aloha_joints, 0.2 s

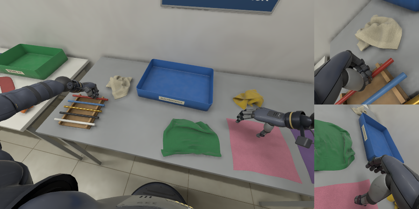R joints 5 71 -12 107 96 -56 -41, 457 -343 133, 5 7 -100, 60 80 8, 80, tips 15 0 124, 21 94 125, 4 94 125, -12 95 121, -28 95 107. L joints 58 67 -81 72 86 -29 -2, 579 489 40, 0 0 -100, -99 11 0, 0, tips 16 -41 123, 21 -53 124, 4 -54 125, -12 -54 122, -28 -53 110. Torso joints 787. Base. Head 10 52. Camera 123 12 641, 61 11 -79, 17 -98 0
[1.008, 1.175, -1.420, 1.262, 1.501, -0.510, -0.042, 0.00, 0.016, -0.041, 0.123, 0.021, -0.053, 0.124, 0.004, -0.054, 0.125, -0.012, -0.054, 0.122, -0.028, -0.053, 0.110, 0.088, 1.238, -0.207, 1.869, 1.674, -0.972, -0.719, 0.83, 0.015, 0.000, 0.124, 0.021, 0.094, 0.125, 0.004, 0.094, 0.125, -0.012, 0.095, 0.121, -0.028, 0.095, 0.107, 0.787, 0.000, 0.000, 0.000, 0.175, 0.909]

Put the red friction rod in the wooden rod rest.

[1.001, 1.169, -1.422, 1.253, 1.505, -0.507, -0.048, 0.21, 0.015, -0.028, 0.125, 0.021, -0.065, 0.126, 0.004, -0.064, 0.126, -0.012, -0.064, 0.122, -0.028, -0.066, 0.110, 0.092, 1.237, -0.209, 1.869, 1.672, -0.974, -0.717, 0.83, 0.015, -0.001, 0.124, 0.021, 0.094, 0.125, 0.004, 0.094, 0.125, -0.012, 0.095, 0.121, -0.028, 0.095, 0.107, 0.787, 0.000, 0.000, 0.000, 0.177, 0.909]
